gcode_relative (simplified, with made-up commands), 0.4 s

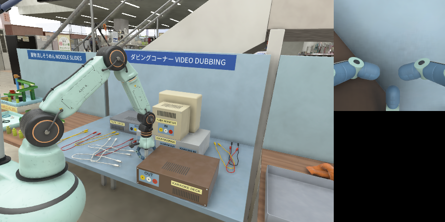R 415 -175 30, -1 -3 -100, 86 50 -2, 26, tips 0 -22 133, 18 10 132, -15 14 132. Base. Camera -428 -682 622, 87 41 -29, 43 -90 4

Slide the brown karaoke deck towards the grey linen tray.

G91 G1 X-13.6 Y-48.7 Z0.6 A0.0 B0.0 C0.0 S29.2
M100 (middle) -1.9 -2.5 -0.6
